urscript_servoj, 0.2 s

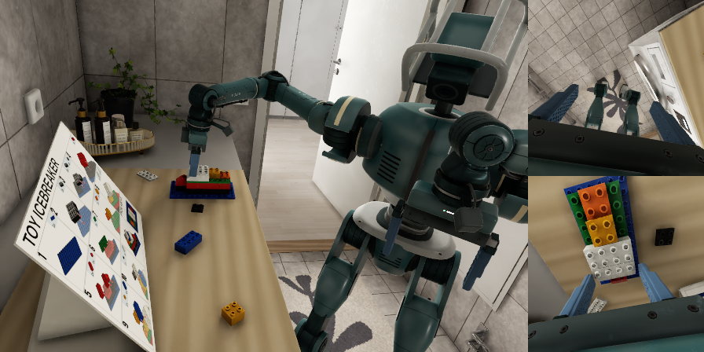R joints 74 115 -73 110 -87 85 -136, 258 -573 96, 7 -7 -99, 74 68 1, 67. L joints 116 26 -94 93 -67 96 -112, 438 79 223, 0 0 -100, 0 -100 0, 110. Torso joints 371. Base. Camera 957 57 562, -78 -43 -45, -53 84 12
servoj([1.2892, 1.9991, -1.2783, 1.9178, -1.5166, 1.4857, -2.3739]) # right
rq_move(99) # right
servoj([2.0193, 0.4555, -1.6321, 1.6315, -1.1614, 1.6818, -1.9548]) # left
rq_move(0) # left
set_torso([0.371])
set_base([0.000, 0.000, 0.0000])

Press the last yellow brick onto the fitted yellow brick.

servoj([1.2773, 1.9228, -1.1807, 1.9403, -1.5073, 1.5805, -2.2014]) # right
rq_move(138) # right
servoj([2.0180, 0.4550, -1.6327, 1.6296, -1.1620, 1.6815, -1.9562]) # left
